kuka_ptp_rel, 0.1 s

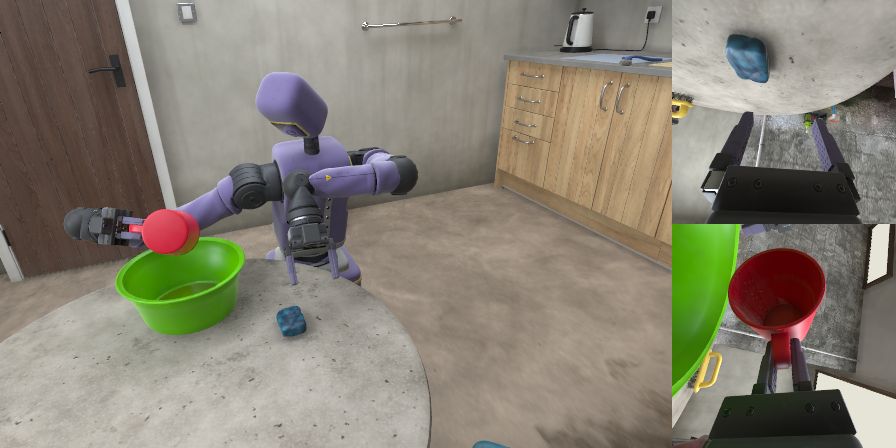R joints -4 60 68 88 145 -80 3, 341 -392 190, 71 70 11, -42 29 86, 14. L joints 123 -1 -86 91 62 -91 -90, 467 -105 93, 65 -7 -76, 4 100 -5, 68. Torso joints 50. Camera 1130 -261 525, -86 27 -44, 32 95 -5

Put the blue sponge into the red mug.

R: GRIP(0.5)
L: PTP_REL {A1 0.59, A2 -1.66, A3 -0.44, A4 -0.41, A5 -1.47, A6 0.07, A7 0.32}
